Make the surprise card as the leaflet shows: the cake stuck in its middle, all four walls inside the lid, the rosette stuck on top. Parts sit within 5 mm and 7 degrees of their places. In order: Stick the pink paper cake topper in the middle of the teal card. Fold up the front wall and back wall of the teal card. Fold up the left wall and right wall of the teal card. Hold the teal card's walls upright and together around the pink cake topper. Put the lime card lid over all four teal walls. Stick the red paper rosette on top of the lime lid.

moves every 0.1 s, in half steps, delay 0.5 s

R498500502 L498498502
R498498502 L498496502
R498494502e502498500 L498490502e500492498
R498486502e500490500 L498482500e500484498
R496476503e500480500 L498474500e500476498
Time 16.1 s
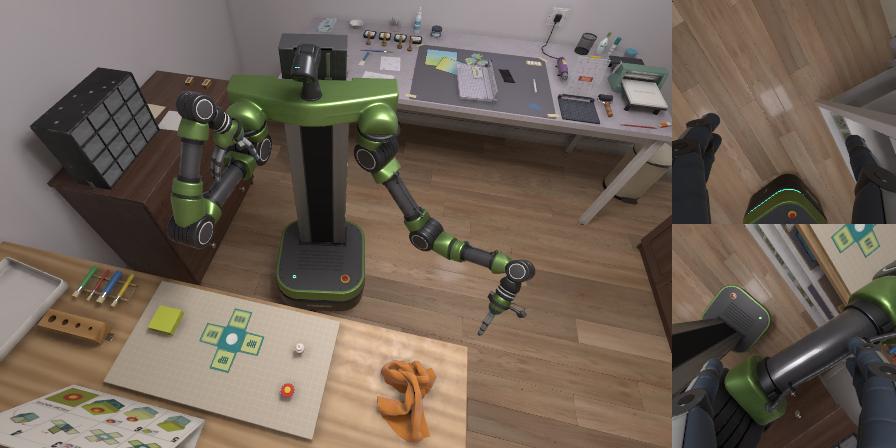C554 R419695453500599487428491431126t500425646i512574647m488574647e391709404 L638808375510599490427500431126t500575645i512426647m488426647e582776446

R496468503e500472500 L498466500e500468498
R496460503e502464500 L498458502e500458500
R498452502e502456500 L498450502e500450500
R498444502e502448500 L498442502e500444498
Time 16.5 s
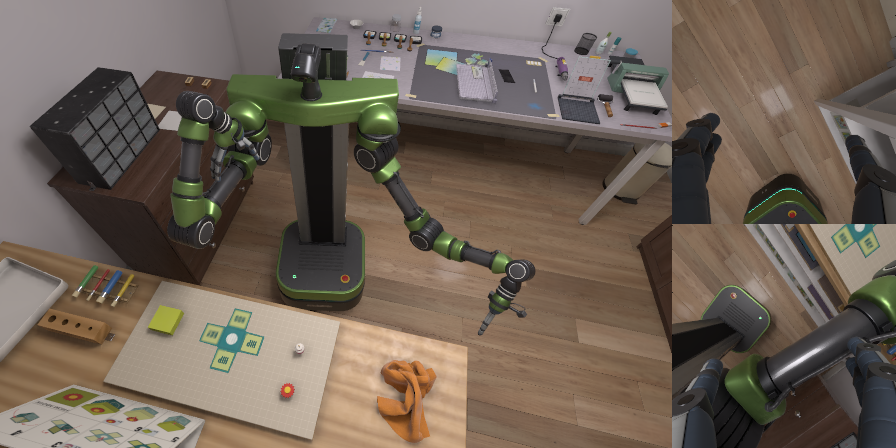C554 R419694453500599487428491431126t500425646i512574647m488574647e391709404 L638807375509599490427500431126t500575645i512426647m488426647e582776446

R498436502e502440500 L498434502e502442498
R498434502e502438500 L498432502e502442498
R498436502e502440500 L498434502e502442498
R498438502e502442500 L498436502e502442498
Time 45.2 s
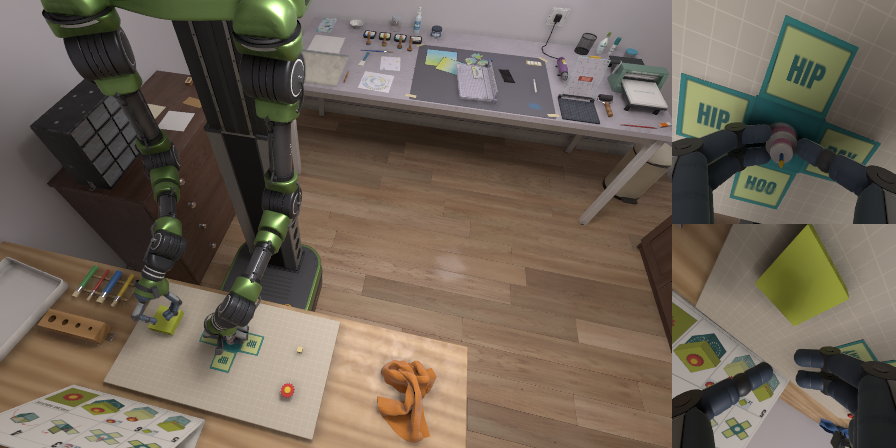C554 R367754351506585448574531560020t500481630i512518630m488518631e351705472 L414777345500600500400500497021t500519629i512480630m488481630e456704427

L500486502
hold
hold
L502498502
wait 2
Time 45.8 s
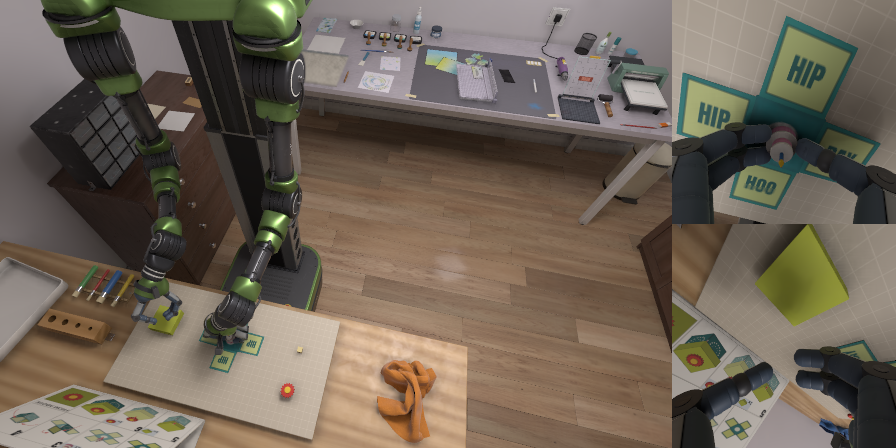C554 R367754351506585448574531560020t500481630i512518630m488518631e351705472 L414777345500600500400500497021t500519629i512480630m488481630e456704427

hold
L500502502
L500506502
L500508502
L500508502
hold
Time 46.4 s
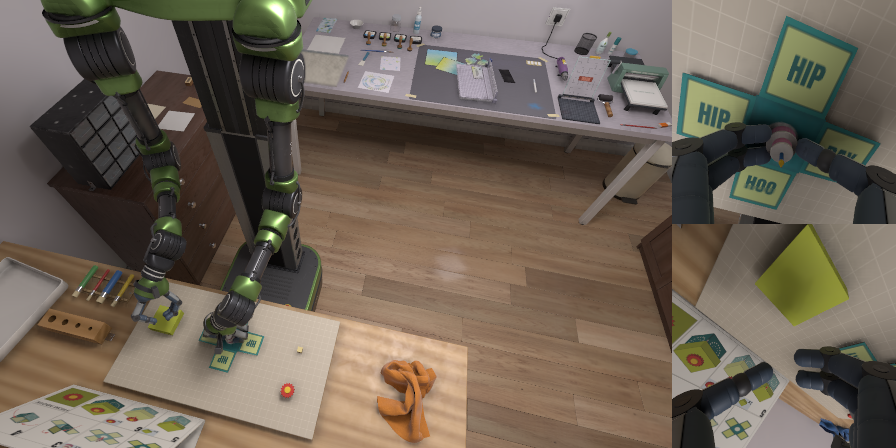C554 R367754351506585448574531560020t500481630i512518630m488518631e351705472 L414776345500600500400500497021t500519629i512480630m488481630e456704427

hold
hold
R530508516507488507500 Lt500498499i500502499m500501499
R561516527517478512500 L500498500t500500501i500501500m500501500
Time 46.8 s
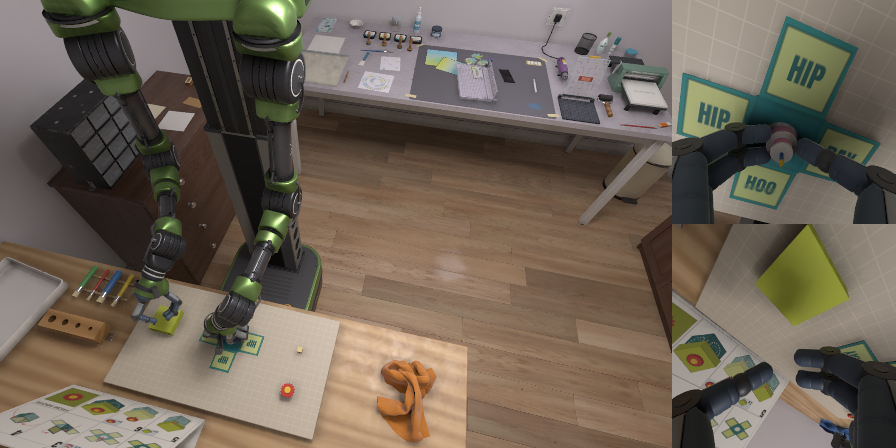C554 R367754351506585448574531560020t500481630i512518630m488518631e351705472 L414777346500600500400500497021t500519629i512480630m488481630e456704427

R588524538522468517500 L500496500t500502500i500498500m500498500
R596526541526466517500 L500494500t500503500i500497500m500497500
R600528544526464517500 L500492502t500504499i500496500m500496500
R600526544526464517500 L500486500t500508500i500492500m500492500
R600526544526464517500 L498472496500502502500t500515505i500486507m500485506
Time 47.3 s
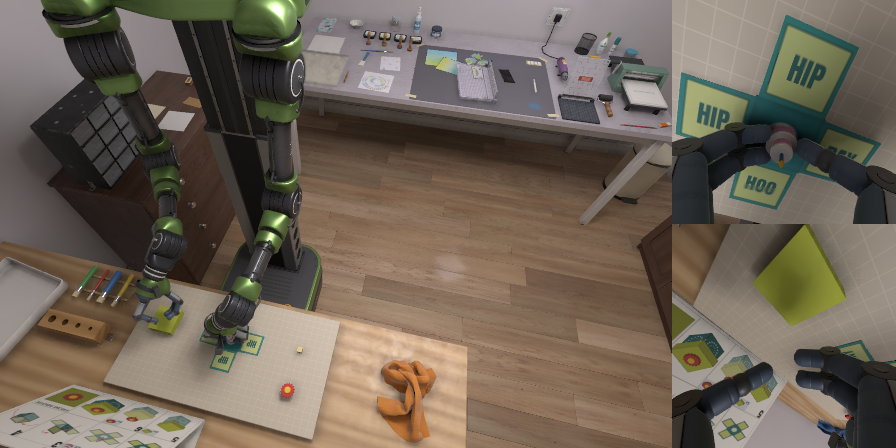C554 R369755352506586450572531562020t500481630i512518630m488518631e351705472 L414777346500600500400500497021t500519629i512480630m488481630e456704427

R598526543526464517500 L497462488500508504500i500488506
R598528543526464517500 L494466467501520508500
R598530541526464517500 L490478447501530512500
R595532533522470515500 L484490432502536514500i500499500
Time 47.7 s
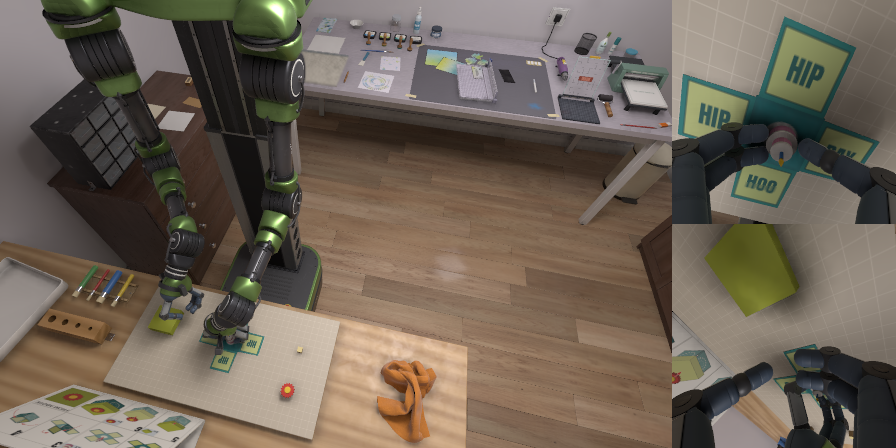C554 R384759358505593463556528578020t500481630i512518630m488518631e351705469 L414776345500600500400500497028t500523629i512477630m488478630e456704427

R590536524519476512500 L476496425502536514500
R583540512513484508500 L463498419501528510500
R574542500 L449500416
R553532498 L435500416
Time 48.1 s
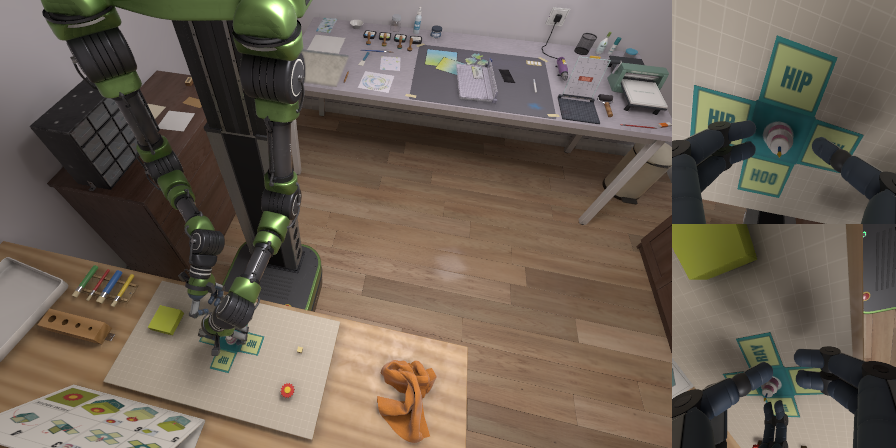C554 R400764365502597478536520591020t500481630i512518630m488518631e355705464 L413771342497600500400497503055t500536634i512464636m488465636e456703425

L435500420
L450498442
hold
L489498491
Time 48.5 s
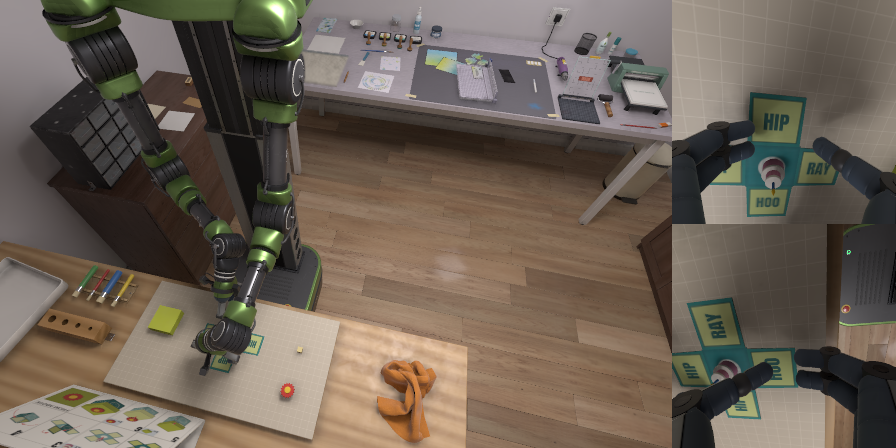C554 R414770368497599488523513596020t500481630i512518630m488518631e362704457 L409771330491600502403490521056t500537634i512464636m488464636e452699409

hold
hold
hold
hold
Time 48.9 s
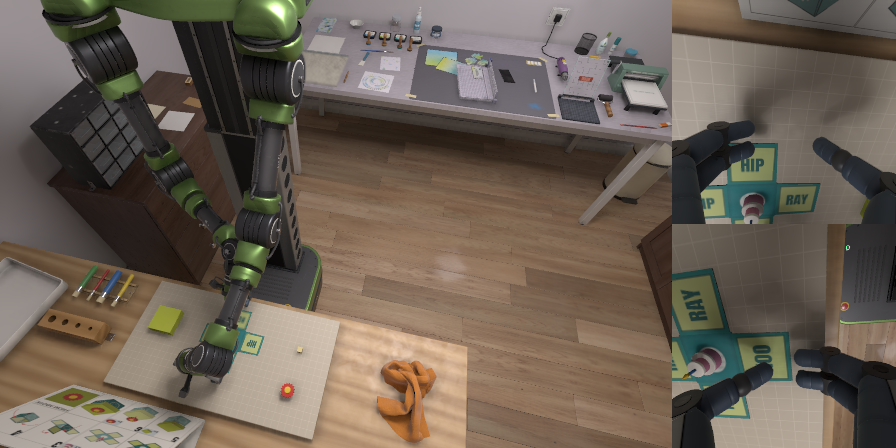C554 R419773368497599489522512597020t500481630i512518630m488518631e366703453 L400772318490599503403490523056t500537634i512464636m488464636e446689392

hold
R500500500
hold
hold
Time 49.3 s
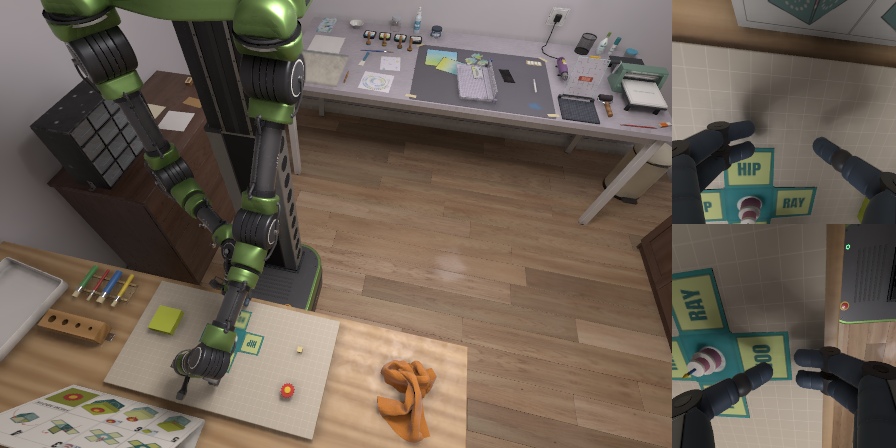C554 R419773368497599488522512597020t500481630i512518630m488518631e366703453 L399772317490599502403490522056t500537634i512464636m488464636e445687389

hold
R500510500 L500510502500498502500
R498520500500498500500 L502520502
R498524500 L502524502
R498520498 L502520504
R498512496 L501512506
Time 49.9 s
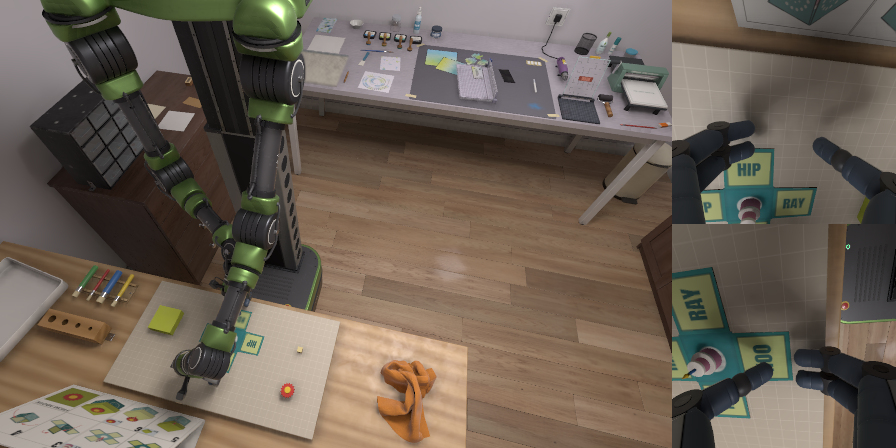C554 R419773368497599488522512597020t500481630i512518630m488518631e366703453 L399772317490599502403490522056t500537634i512464636m488464636e445687389

R497506494 L501506510
R495502489 L502502516
R495500487 L503502523
R497500490 L504502521
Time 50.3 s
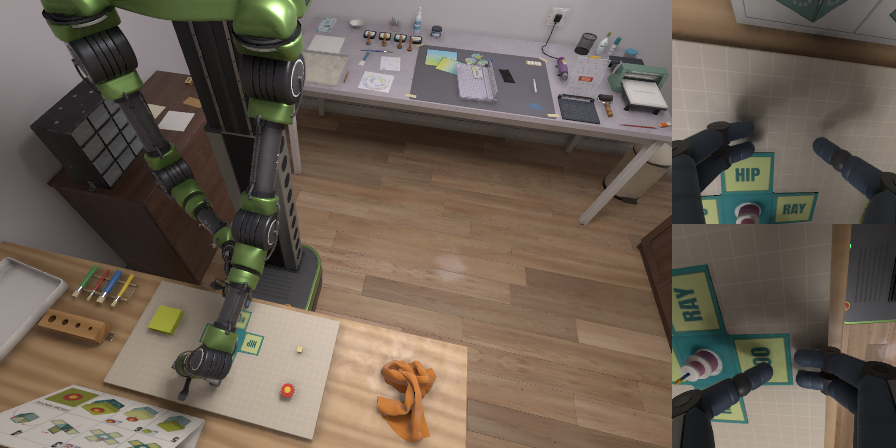C554 R419776367497599489522512597020t500481630i512518630m488518631e367703452 L399774317489599502403489522056t500537634i512464636m488464636e445686388

R499498494 L502500514
R498492498 L501494510
R498484498498500500500 L501488510
R498474496494500501500m500497500 L503476512504498498500
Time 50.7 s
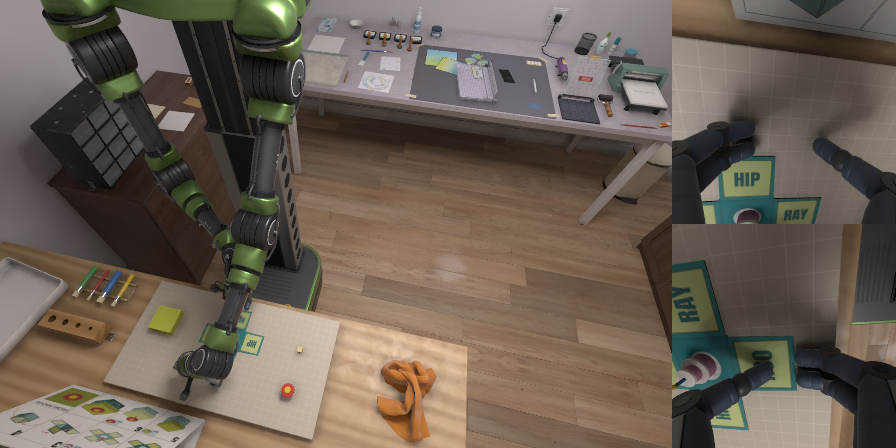C554 R419777366497599488521512597020t500481630i512518630m488518631e367703451 L399775317489599502403489522055t500537634i512464636m488464636e445686389

R499464494488500503500i500497499m500496499 L502468514506498499500
R497458492479500504500i500496499 L504466519510498497500
R495456487473500505500i500494498m500494498 L504466521514498498500
R496458483469500507500 L505470525517500496500
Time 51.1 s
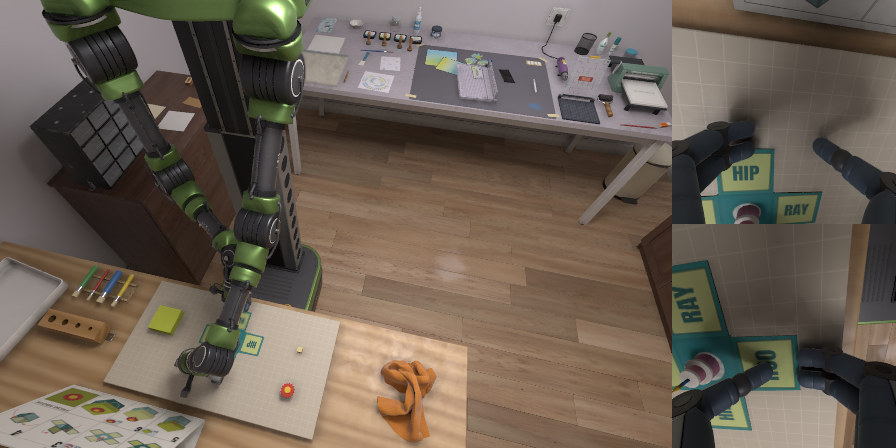C554 R419777365497599489521512597022t500481630i512520631m488520631e368703450 L399775319489599502403489522056t500537634i512464636m488464636e445688391

R494462479469500507500i500493498m500493497 L505472529517500496500m500498501
R495468477467500506500 L507476531517500496500
R493472473467500506500m500494498 L506480533517498496500
R493476471467500506500i500497500m500496500 L506484535517498496500
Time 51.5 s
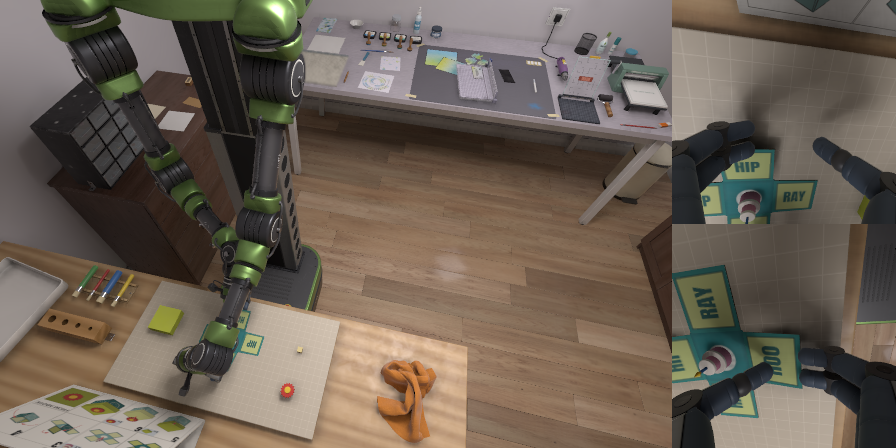C554 R419773364496599484521517596023t500481630i512521632m488521632e367703452 L400771320490599503403489522055t500537634i512464636m488464636e446689393

R491480471469500507500m500498501 L508486537517498496500
R493484471469500507500i500501502m500500502 L507490541516498498500
R491486471467500506500i500503502m500502502 L509494543516500498500
R493490469467500508500i500503502m500503502 L509498543516500498500m500497502
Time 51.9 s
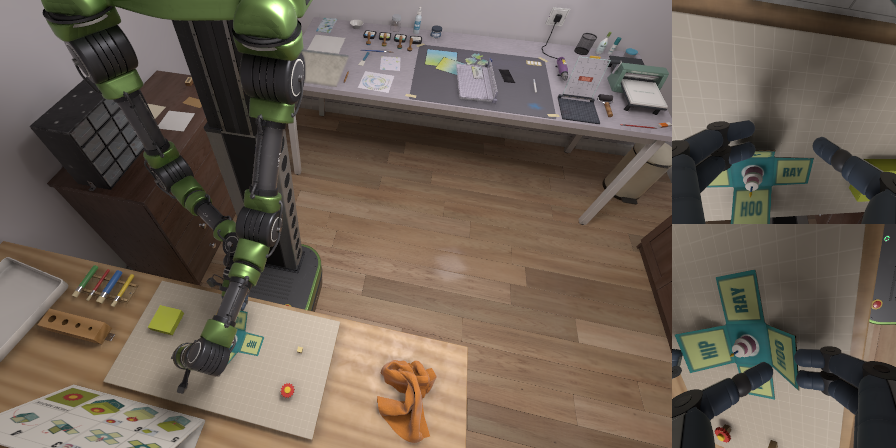C554 R418766361493594468520533592019t500481630i512517629m488517629e365704455 L400765323492599511403490521055t500537634i512464636m488465635e446689393

R491494469467500508500i500504502m500504502 L507498541514500498500
R491498469467500506500i500504502m500504502 L506498537515500496500
R491502469469500507500i500504502m500505502 L508504537515500496500
R493502471471500507500i500502500m500504501 L506506535515500496500m500501500
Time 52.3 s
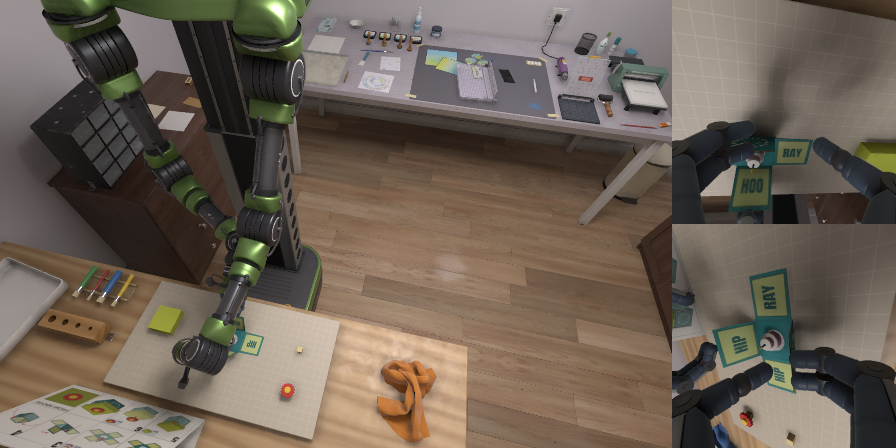C554 R417762356490587452519549585015t500481630i512513629m488513629e364704456 L401762328494598520402490520055t500537634i512464636m488465635e446690394

R495504477475500505500m500503501 L507508531512500497500
R498502486481500504500m500501500 L503504523
Rm500499500
Lm500501499
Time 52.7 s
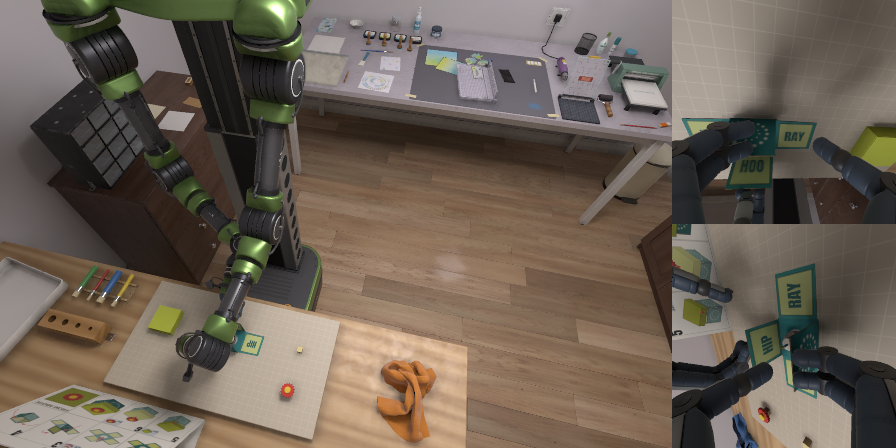C554 R415761351486577438516564575018t500481630i512516630m488516630e366704455 L403762334496596528402490519057t500537634i512464636m488462637e447692396

hold
Lm500501499
hold
hold
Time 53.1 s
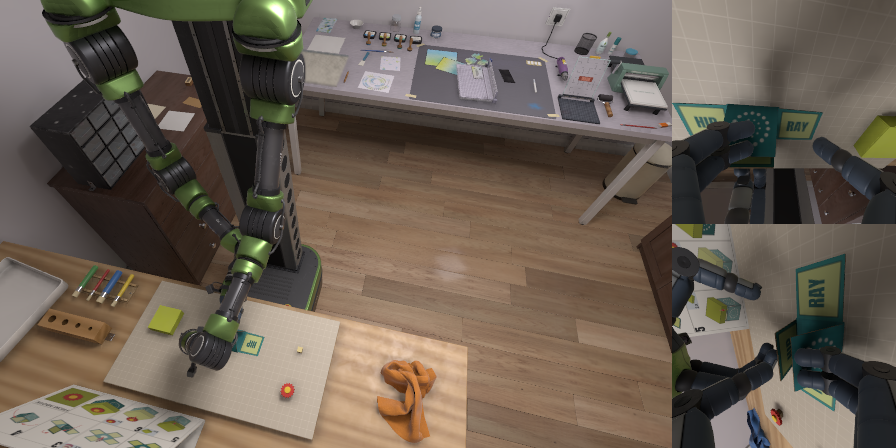C554 R414761346484567428514574566021t500481630i512518631m488519631e368703452 L404764339498594535402491519056t500537634i512464636m488463637e447692397

R500498504502500498500 L498498500
R500496514512500497500 L495494487494500501500
R503494529525500495500 L493490473488500503500
R506492535531500493500 L492488465483500504500
R508494535531500491500 L492490465485500504500
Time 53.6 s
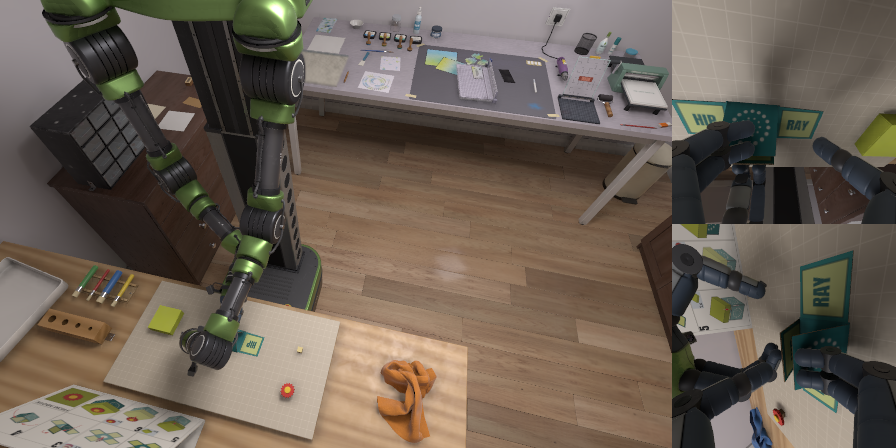C554 R414761346483566426514576564020t500481630i512518631m488518631e369703452 L404764340498594535402491518056t500537634i512464636m488464636e447692397

R508496533529500493500 L493494469486498502500
R506500533529500493500 L493496469488498503500
R506504535531500493500 L492500467486500502500
R508506539533500494500 L490502463483500504500
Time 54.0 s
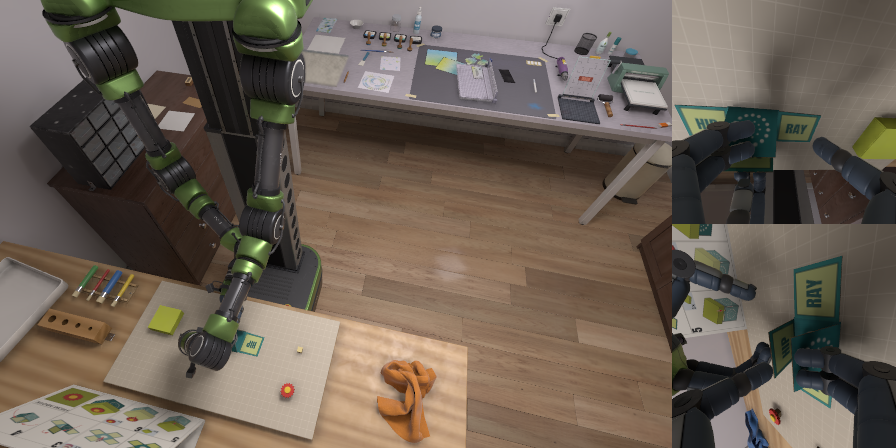C554 R415761348484571432515570570020t500481630i512518631m488518631e367703453 L403763337497595532402490519056t500537634i512464636m488464636e447692397

R508502539529500493500 L490498463485500504500
R508496537523500495500 L492492467488500503500
L495490477
hold
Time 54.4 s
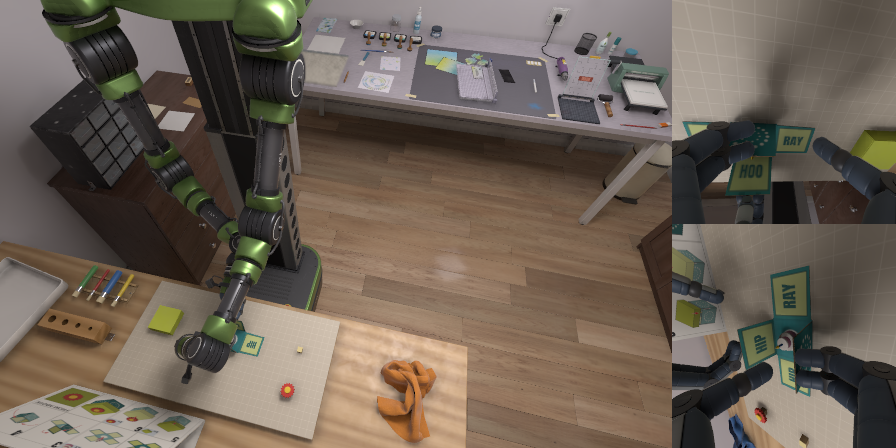C554 R416761353488582445518557580020t500481630i512518631m488518631e365704455 L402762331495597524402490519056t500537634i512464636m488464636e447691396

hold
R500498504
hold
hold
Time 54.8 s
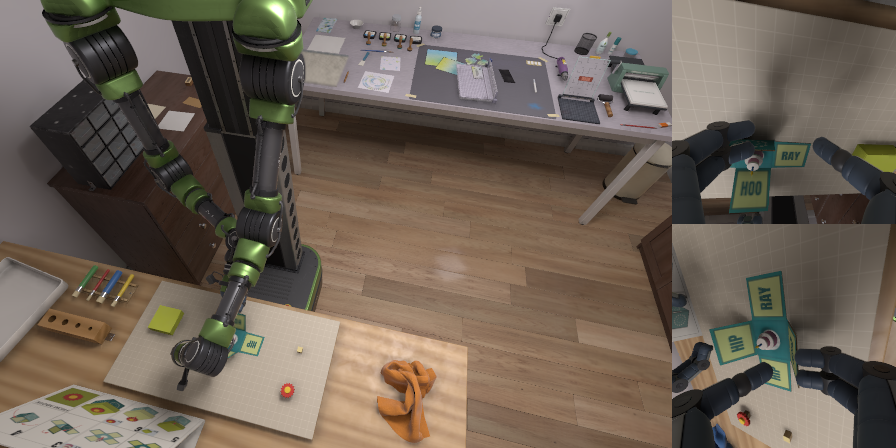C554 R417762359490590458520543588020t500481630i512518631m488518631e364704456 L401762325493598517403490520056t500537634i512464636m488464636e446690393

R477486509506500499500t500492500i500508500m500508500 L523486495498500502500t500492495i500508495m500508495
R452478515512500497500t500483504i500516504m500517503 L550476488496500502500t500488495i500512495m500512495
R416478517521500496500t500483505i500517505m500517505 L589478482492500503500t500489496m500511496
R390490514527500495500 L614490485490500503500t500492498i500508498m500508498
R378508494529500493500 L631510501487502505500t500494499i500506499m500506499
R383524470529502493500i500502501 L628524521487502505500t500495500i500506500m500506500
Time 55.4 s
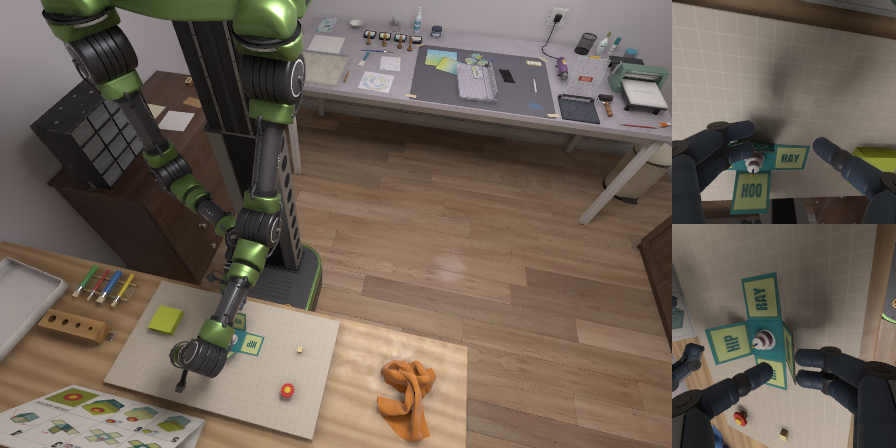C554 R418761360491591459520542589020t500481630i512518631m488518631e364704457 L401762324493598516403490520056t500537634i512464636m488464636e446689392

R400538442525502495500 L609542551490502503500t500499500i500501500m500501500
R419546420521502496500 L584556576490500503500t500497499i500502499m500502499
R430552405517500496500 L564564596492500501500t500498500i500502500m500502500
R440552405515500496500 L551564600492500501500t500498499i500502499m500502499
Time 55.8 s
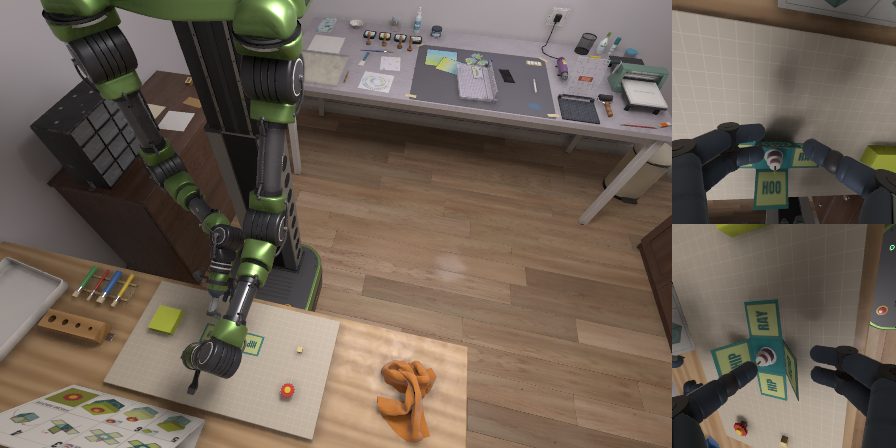C554 R407759363492595468521533592053t500464634i512534635m488534635e358705461 L412759321491599513403489520033t500525630i512475631m488476631e451691394

R458536431 L534546576t500497499i500503499m500503499
R474520463 Lt500501500i500501500m500500501
Lt500499500i500501500m500501500
L499502508500500500500t500501501m500500501
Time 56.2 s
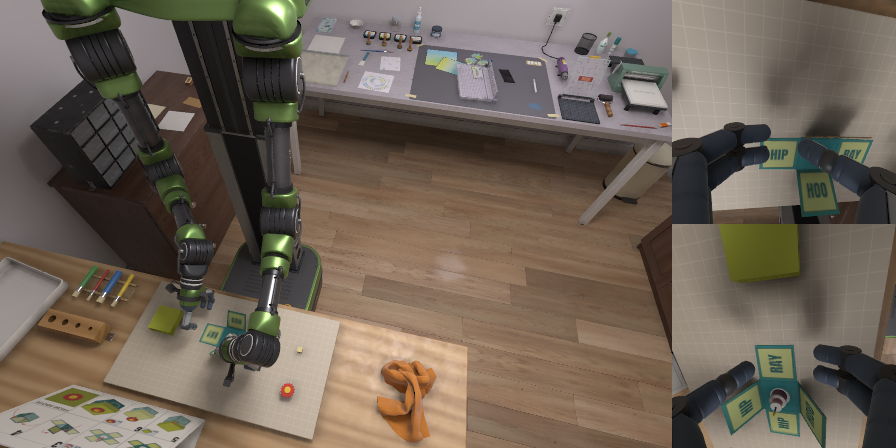C554 R390764356496598483522518596056t500463635i512536636m488536636e357705459 L430764326489599506403488522025t500521629i512479631m488480631e458697404

L500500504t500500501
R500498502
hold
hold
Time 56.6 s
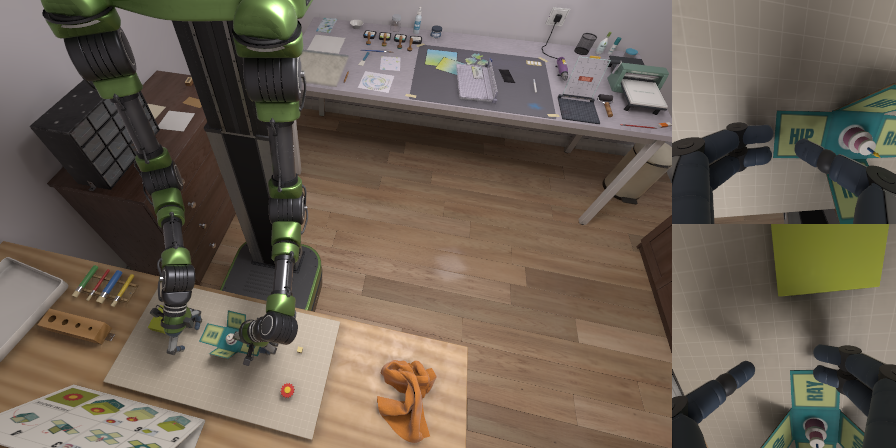C554 R383771343498599490522511597056t500463635i512536636m488536636e360703447 L437773339488599503403488522019t500518628i512482630m488482630e461702418

R502498502
hold
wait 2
R500510504502500500500 L498510502
R500520504 L496520502500502500500
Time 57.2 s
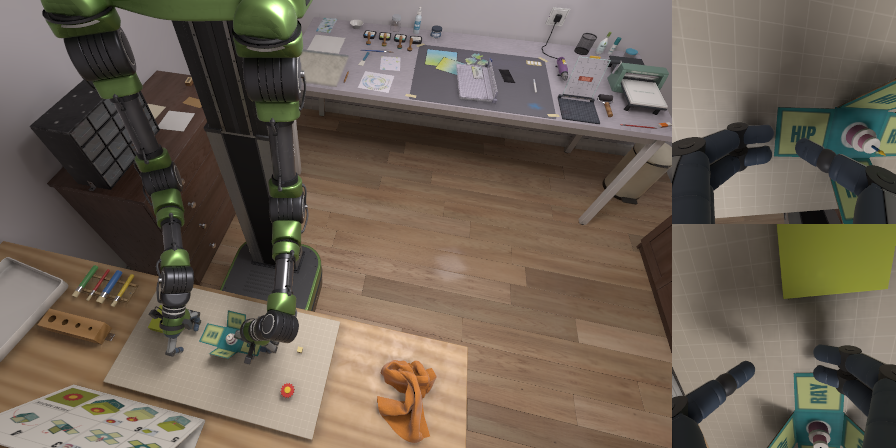C554 R382771343498599489523511597056t500463635i512536636m488536636e360703447 L437773339488599503403488522020t500519630i512482630m488482631e461702419

R502526504 L496524504
R502522502 L496520504
R504514500 L494514503
R506506501 L492506503
R512500499 L487500505
R516500498 L483500506
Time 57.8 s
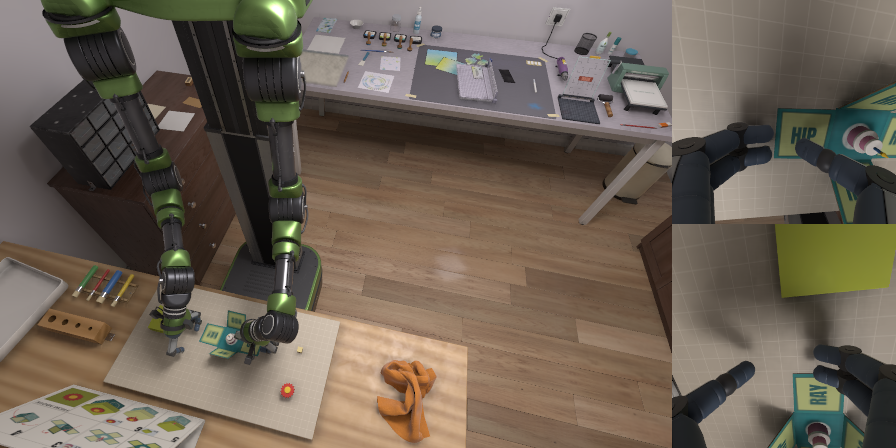C554 R382772343498599490523510597056t500463635i512536636m488536636e360703446 L437774339488599503403488522020t500519630i512482630m488482631e461702418

R514500498
R508498499
R506492501 L494494503i500501500
R506484499 L494486503i500502500m500502500
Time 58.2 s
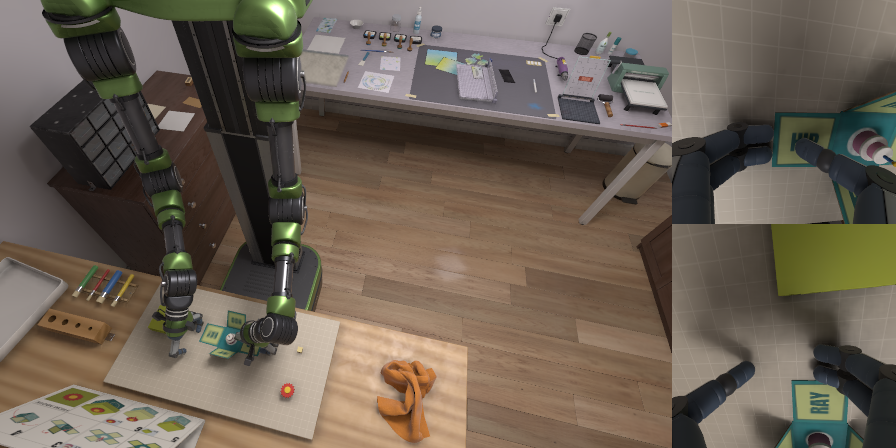C554 R383776343498600490522510597056t500463635i512536636m488536636e360702445 L436777340488599503404488523020t500519630i512482630m488482631e460702418

R508474499498502498500 L492474503500500504500i500503500m500503499
R510466499498502496500 L489466505501500506500i500505499m500505498
R514462500497502492500 L487460507503500510500i500506498
R518460498497502490500 L483460508504500515500m500507497
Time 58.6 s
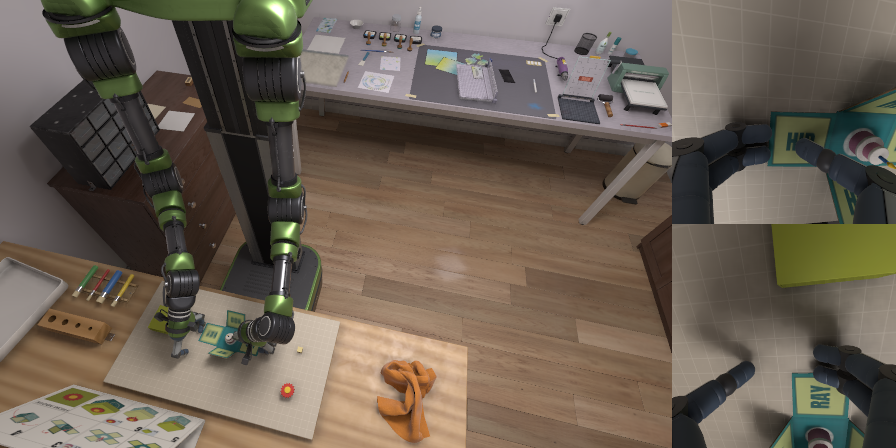C554 R384776343497600491522510597056t500463635i512536636m488536636e361702444 L434777340488599503403488523022t500519630i512480631m488480631e460702418

R523462497497502488500 L477460509504500519500i500507497m500508497
R527464493497502488500m500502501 L473464509504500519500i500508497m500509497
R531470493495502487500 L467468510506500521500i500508498m500508497
R533474492495502487500 L464474512506500521500m500507498
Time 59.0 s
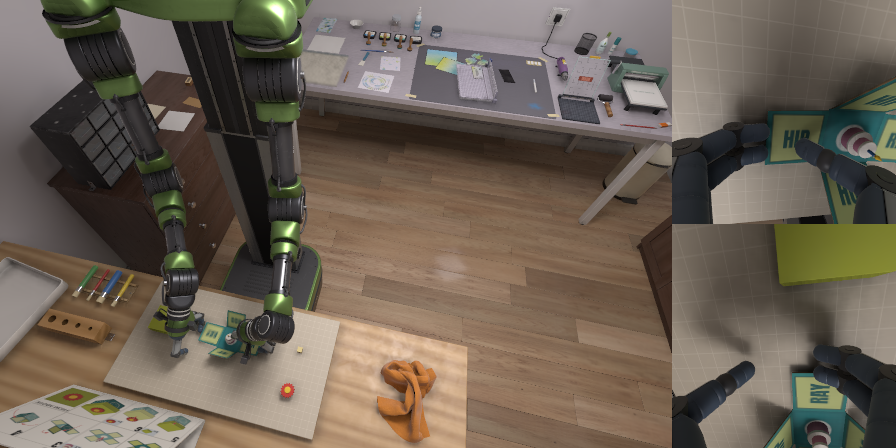C554 R385773343498600490522510597056t500463635i512536636m488536636e361702445 L434774340487599503404487523024t500519630i512478632m488478632e460702419

R535480494495502487500m500502502 L460478512506500521500
R537484492497502488500 L460484512506500521500m500502501
R539490492497502488500 L460486512506500521500i500498503m500500502
R539494492497502488500 L460490512504500521500i500496503m500498502
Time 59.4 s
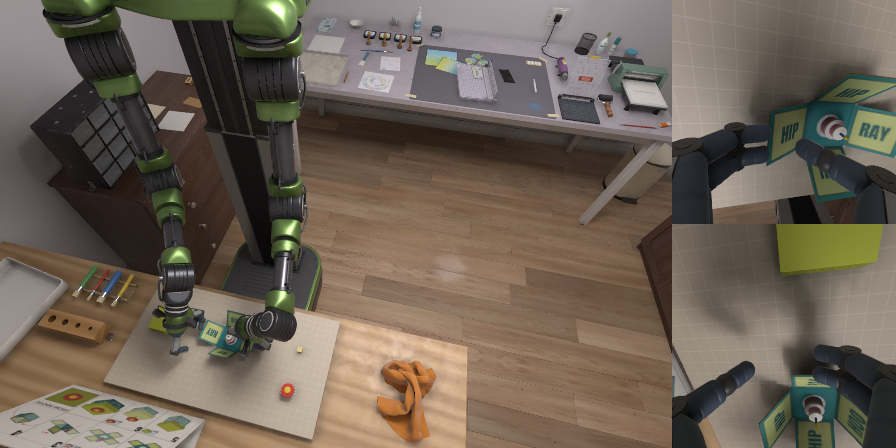C554 R388767342503599489522510597056t500463635i512536636m488535635e361703446 L432767341479598504405479523021t500519630i512481630m488480630e460702419

R537498494497502490500m500502502 L465494510504500519500i500495504m500496503
R531496495497502490500 L469496511502500514500i500494503m500495503
R520498498m500499499 L479498508503500510500i500493504
R510498499498500496500 Li500493503m500495503
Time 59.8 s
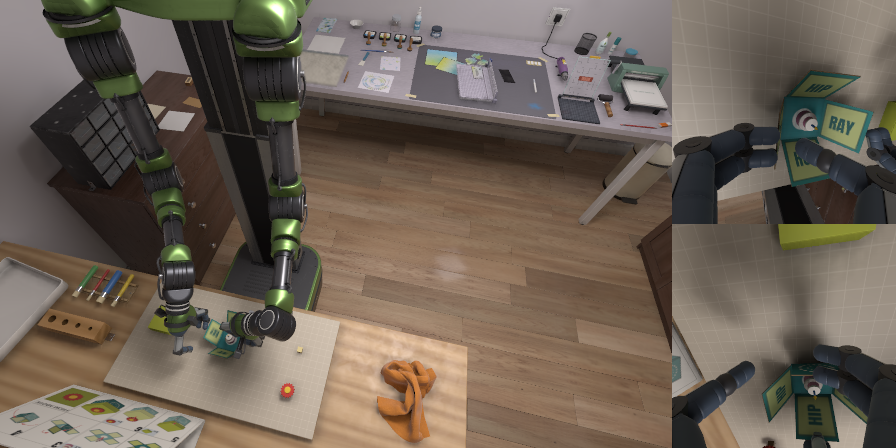C554 R393762341510599487523510597056t500463635i512536636m488535635e361702445 L426763342469595507408468522014t500519630i512488627m488488627e460702419

Li500498500m500498500
R498498502 L500498502500500500500
R483498506500500504500 L514500500497500494500i500501499
R469500510501500508500 L527502495496500485500
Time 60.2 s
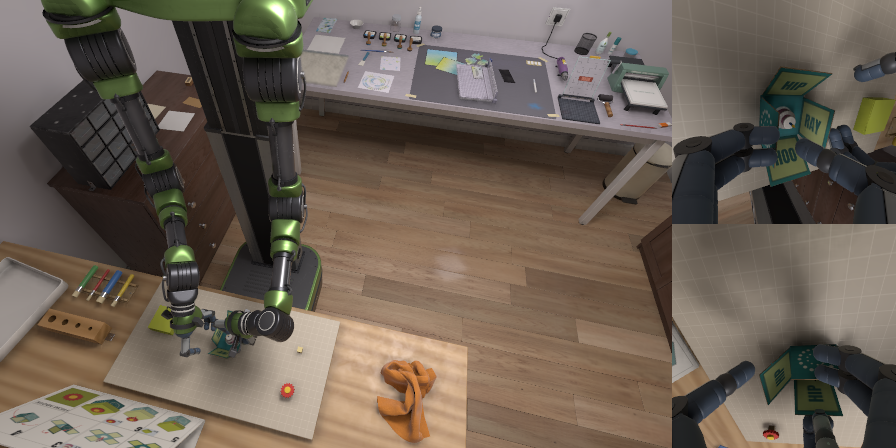C554 R400762339516598486525509596057t500463635i512536636m488538637e362702444 L420761343460591509411458521015t500519630i512487629m488486629e460702420

R460500512503500512500 L537504494496500481500
R458502511503500512500 L537506492496500481500
R458506511503500512500 L539510492496500481500
R458510511503500512500 L539514492494500481500
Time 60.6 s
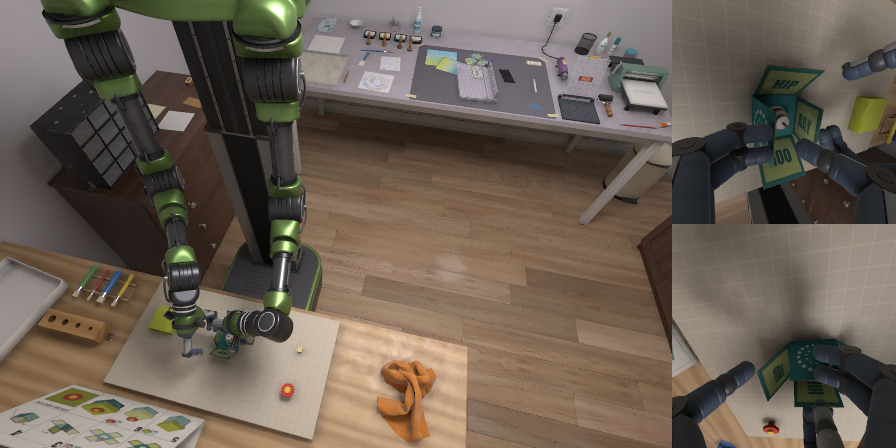C554 R401762339518597486525510596056t500463635i512536636m488536636e362702444 L418762344457590510413456521020t500519630i512481631m488482631e460702420

R460506512503500510500 L539508492496500483500
R463500510501500508500 L535502494498500486500
R473496507 L525496497
hold
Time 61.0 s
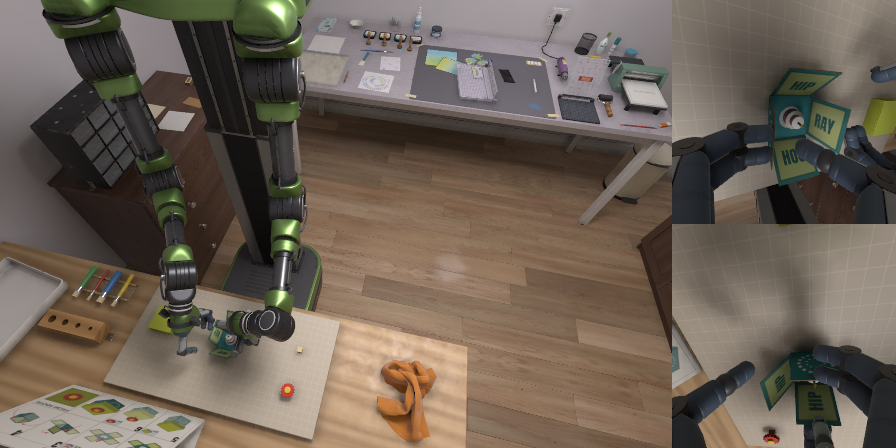C554 R396762340513598487525510596056t500463635i512536636m488536636e361702445 L423762343465593508409464521020t500519630i512482631m488482630e460702420

hold
hold
hold
R504478502 L499484512492500499500
